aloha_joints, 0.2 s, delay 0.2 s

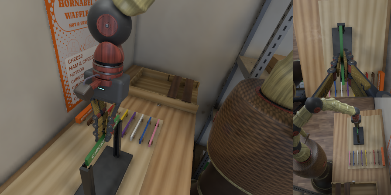R joints -46 26 28 89 10 34 111, 433 454 235, -3 11 -99, 96 29 0, 7. Torso joints 415. Camera 210 656 574, 40 -72 -57, -82 -56 13
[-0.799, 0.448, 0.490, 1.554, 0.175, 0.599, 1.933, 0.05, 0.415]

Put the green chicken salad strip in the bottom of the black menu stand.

[-0.799, 0.521, 0.523, 1.522, 0.194, 0.524, 1.909, 0.00, 0.415]
